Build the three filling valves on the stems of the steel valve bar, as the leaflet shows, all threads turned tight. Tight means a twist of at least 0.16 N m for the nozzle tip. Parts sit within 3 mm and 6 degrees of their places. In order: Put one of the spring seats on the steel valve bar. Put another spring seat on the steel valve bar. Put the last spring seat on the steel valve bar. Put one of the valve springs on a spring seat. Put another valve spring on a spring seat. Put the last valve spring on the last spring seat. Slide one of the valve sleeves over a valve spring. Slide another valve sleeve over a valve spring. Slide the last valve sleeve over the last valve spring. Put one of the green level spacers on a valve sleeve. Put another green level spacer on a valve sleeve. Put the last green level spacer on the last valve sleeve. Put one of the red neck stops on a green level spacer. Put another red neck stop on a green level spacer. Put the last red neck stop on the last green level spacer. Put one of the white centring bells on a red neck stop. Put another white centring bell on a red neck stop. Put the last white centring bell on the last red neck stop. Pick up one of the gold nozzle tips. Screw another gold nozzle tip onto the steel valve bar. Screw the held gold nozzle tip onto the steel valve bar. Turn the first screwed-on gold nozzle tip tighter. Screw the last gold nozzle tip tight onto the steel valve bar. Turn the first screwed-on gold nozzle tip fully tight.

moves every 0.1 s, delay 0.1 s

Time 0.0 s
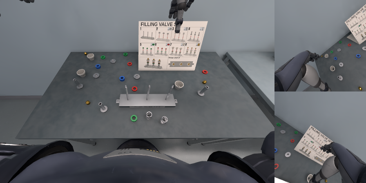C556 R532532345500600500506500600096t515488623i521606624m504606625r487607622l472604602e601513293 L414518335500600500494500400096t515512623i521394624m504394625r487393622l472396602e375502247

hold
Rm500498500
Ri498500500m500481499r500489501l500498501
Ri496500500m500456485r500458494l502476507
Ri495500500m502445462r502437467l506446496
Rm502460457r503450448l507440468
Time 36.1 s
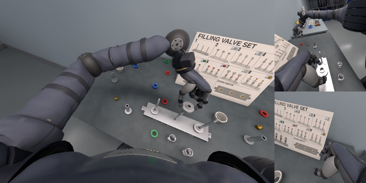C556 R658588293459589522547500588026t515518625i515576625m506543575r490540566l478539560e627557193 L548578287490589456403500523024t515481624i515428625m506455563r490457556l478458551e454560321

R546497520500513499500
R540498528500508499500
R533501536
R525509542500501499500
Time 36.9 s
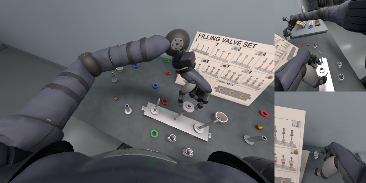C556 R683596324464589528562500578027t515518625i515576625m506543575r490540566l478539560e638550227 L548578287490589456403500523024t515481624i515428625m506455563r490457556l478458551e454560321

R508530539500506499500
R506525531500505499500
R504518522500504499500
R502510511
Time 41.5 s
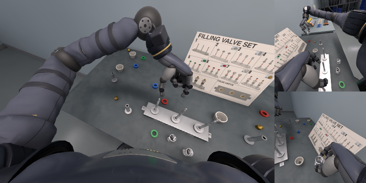C556 R637570292458590485465499594014t515527624i515567625m506545562r490542556l478542551e635555212 L528566294498589455400500504037t515489624i515418626m506456574r490460566l479461560e434556322

R446486500499482501500e502499507 L450488517500496500500e452497488
R446489497500481501500 L450488517499496501500e455498486
R446492495500481501500 L451488517499496501500
R446497492500481501500 L451488517500496500500
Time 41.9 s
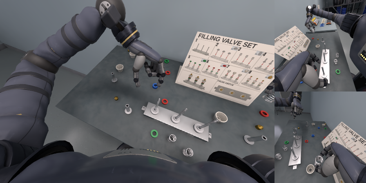C556 R614565291464590474441500580014t515527624i515567625m506545562r490542556l478542551e636554214 L507561301501589455400500497037t515489624i515418626m506456574r490460566l479461560e414555317

R446502488499481501500 L451489517500497500500
R447507485499482501500 L451488517500497501500
R449511483500482501500 L451488517500496501500
R452516480500482501500 L451490517500496500500e468495476
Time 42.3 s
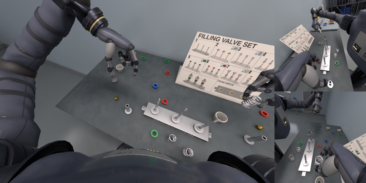C556 R592567285473590464421501561014t515527624i515567625m506545562r490542556l478542551e637553217 L485556308504589455400500491037t515489624i515418626m506456574r490460566l479461560e397555308

R455518478500483501500 L450492517499496500500
R464516481500487501500 L450494517499496501500
R474512487499491501500 L450498517500496501500
R486507493 L450502517500496500500
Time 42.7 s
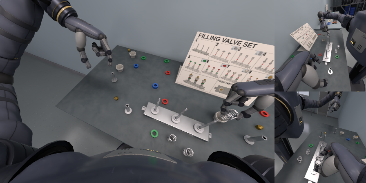C556 R574574276483589459408501540014t515527624i515567625m506545562r490542556l478542551e637551219 L461553317508589455401500484037t515489624i515418626m506456574r490460566l479461560e382554295

R496502498500499501500 L451505517500496500500
L451509517500495501500
L451513517500495501500e486499480
Rt500512497r500501500e500502501 L452517516500496501500e487500479
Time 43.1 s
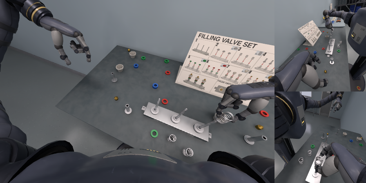C556 R573574275482589459408500539014t515527624i515567625m506545562r490542556l478542551e637551219 L442555323511589456403500477037t515489624i515418626m506456574r490460566l479461560e376555287

L455518515500496501500e490502483
L464516512500497501500e494501490
L475511509500498500500
L488505505
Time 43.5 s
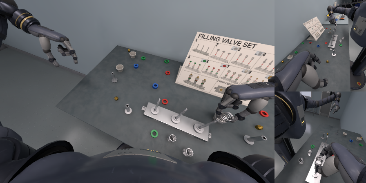C556 R573575275482589459408500539014t515528624i515567625m506545562r490543556l478542551e637552219 L424563329513589456404500472037t515489624i515418626m506456574r490460566l479461560e372555280

L497501501
hold
hold
hold
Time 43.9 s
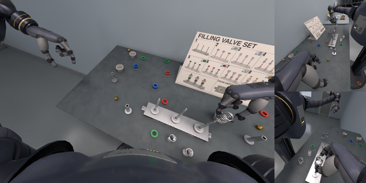C556 R573575275482589459408500539014t514528624i515567625m506545562r490543556l478542551e637552219 L422563330513589456404500471037t515489624i515418626m506456574r490460566l479461560e371555279

hold
hold
R500501500
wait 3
R500506500
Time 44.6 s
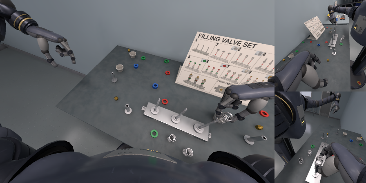C556 R573575275482589459408500539014t514528624i515567625m506545562r490543556l478542551e637552219 L422563330513589456404500472037t515489624i515418626m506456574r490460566l479461560e371555279

R500514501
R500519501
R501522500
R501530500500500500500
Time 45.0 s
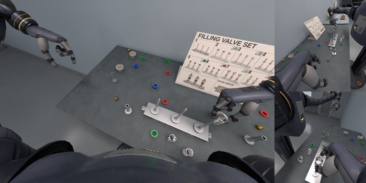C556 R573581276482589458408500539014t514528624i515567625m506545562r490543556l478542551e637552218 L422563330513589456404500472037t515489624i515418626m506456574r490460566l479461560e371555279

R500538500 L500500500
R500543499
R500543500
R500536500
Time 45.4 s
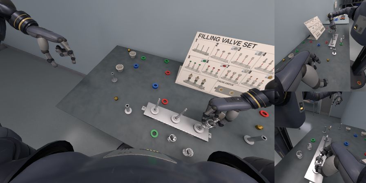C556 R573600276482589458408500539014t514528624i515567625m506545562r490543556l478542551e637551218 L422563330513589456404500472037t515489624i515418626m506456574r490460566l479461560e371555279

R500527500t501509498i501491498
R500514500t500503499i500497499
R500504500t500499500i500501500
Rt500498500i500502500
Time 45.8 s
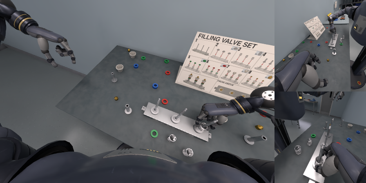C556 R573608276482589458408500539015t514527624i515568625m506545562r490543556l478542551e637551219 L422563330513589456404500472037t515489624i515418626m506456574r490460566l479461560e371555279

Rt500497500i500503500
Rt500496500i500504500
Rt500493500i500505500m500499505r500498503l501498504
Ri500504500m500499506r500498506l500499503
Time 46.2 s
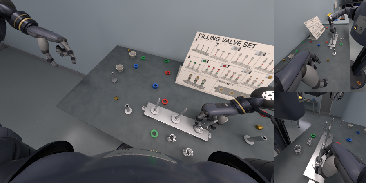C556 R573608276482589458408500539021t514523624i515572625m506545562r490543556l478542551e637551219 L422563330513589456404500472037t515489624i515418626m506456574r490460566l479461560e371555279

Rt501496500m500500506r500500505l501498506
Rm500500506r500499503l500500503
R500498500i500501500m500499505r500500502l500500503
R501490503m500499504r500500502l500500502
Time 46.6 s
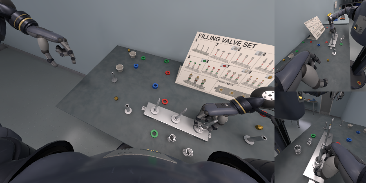C556 R573608276482589458408500539026t515518624i515575625m507544571r490541562l478540557e637551219 L422563330513589456404500472037t515489624i515418626m506456574r490460566l479461560e371555279

R502480508r500500502
R506473520r500500502
R510469530m500500501l501500501
R511468535r500500502
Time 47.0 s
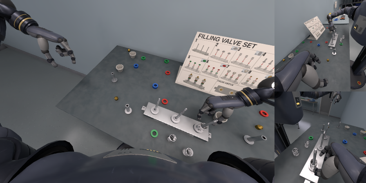C556 R575598282482589459408500539027t515518624i515576625m507543574r490541564l478540558e638551222 L422563330513589456404500472037t515489624i515418626m506456574r490460566l479461560e371555279

R511468536r500499501
R510468536l500499501
R510468536
R511468536
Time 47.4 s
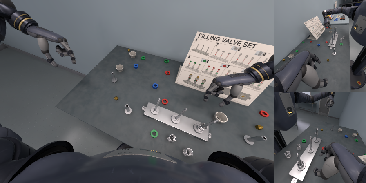C556 R580584298482589458408500539027t515518624i515576625m507543574r490540566l479539560e638548235 L422563330513589456404500472037t515489624i515418626m506456574r490460566l479461560e371555279

R511468536e495485533
R511468535e494483532
R511469534e492483532
R508476527
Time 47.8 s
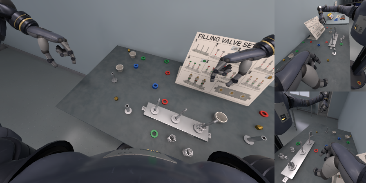C556 R586569315482589458408500539027t515518624i515576625m507543574r490540566l479539560e636540253 L422564330513589456404500472037t515489624i515418626m506456574r490460566l479461560e371555279

R505483519
R503491509
hold
hold
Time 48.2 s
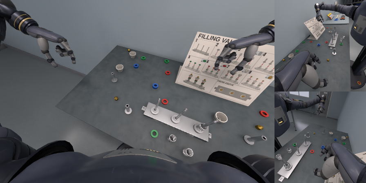C556 R587564320482589458408500539027t515518624i515576625m507543574r490540566l479539560e634538258 L422564330513589456404500471037t515489624i515418626m506456574r490460566l479461560e371555279

hold
hold
B500500497
B500500491
R500500500 B500500484
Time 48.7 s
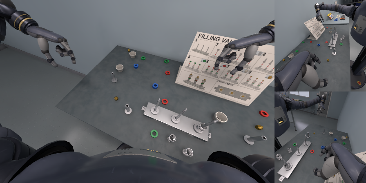C556 R587564320482589458408500539027t515518624i515576625m507543574r490540566l479539560e634538258 L422564330513589456404500472037t515489624i515418626m506456574r490460566l479461560e371555279

B500500478
L501500500 B500500472
R501500499 B500500466
L501500500 B500500461
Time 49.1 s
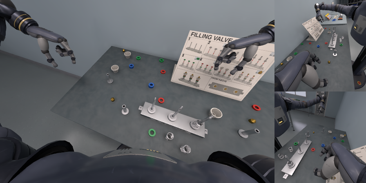C556 R587564320482589458408500539027t515518624i515576625m507543574r490540566l479539560e634538258 L422564330513589456404500471037t515489624i515418626m506456574r490460566l479461560e371555279

B500500455
B500500450
B500500445
L501500500 B500500440
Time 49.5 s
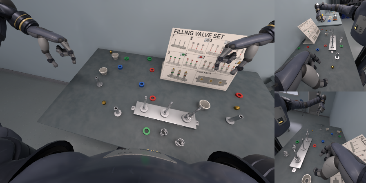C556 R587564320482589458408500539027t515518624i515576625m507543574r490540566l479539560e634538258 L422564330513589456404500471037t515489624i515418626m506456574r490460566l479461560e371555279

B500500436
R501500499 B500500432
L500499500 B500500428
B499500425
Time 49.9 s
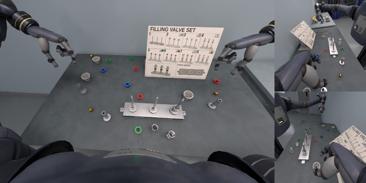C556 R587564320482589458408500539027t515518624i515576625m507543574r490540566l479539560e634538258 L423564330513589456404500472037t515489624i515418626m506456574r490460566l479461560e371555279

L501500500 B499500422
B500500420
B500500418
B500500417
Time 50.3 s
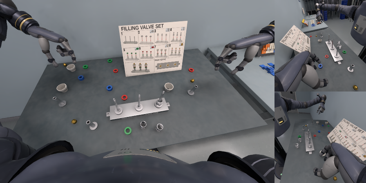C556 R587564320482589458408500539027t515518624i515576625m507543574r490540566l479539560e635538254 L423564330513589456404500472037t515489624i515418626m506456574r490460566l479461560e373555284

B500500415
B500500414
B500500414
B500500415
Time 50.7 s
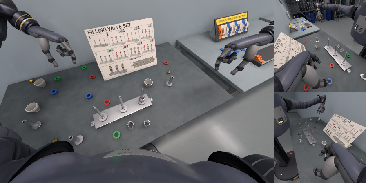C556 R587564320482589458408500539027t515518624i515576625m507543574r490540566l479539560e634538258 L423564330513589456404500472037t515489624i515418626m506456574r490460566l479461560e371555279

B500500416
B500500418
B500500419
B500500421
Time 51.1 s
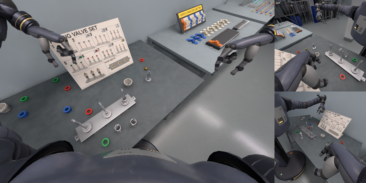C556 R587564320482589458408500539027t515518624i515576625m507543574r490540566l479539560e634538258 L423564330513589456404500472037t515489624i515418626m506456574r490460566l479461560e371555279

B499500424
B499500428
B500500431
B500500435
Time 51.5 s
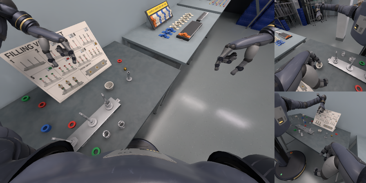C556 R587564320482589458408500539027t515518624i515576625m507543574r490540566l479539560e634538258 L423564330513589456404500472037t515489624i515418626m506456574r490460566l479461560e371555279

L499500500 B500500439
B500500444
B500500449
B500500455
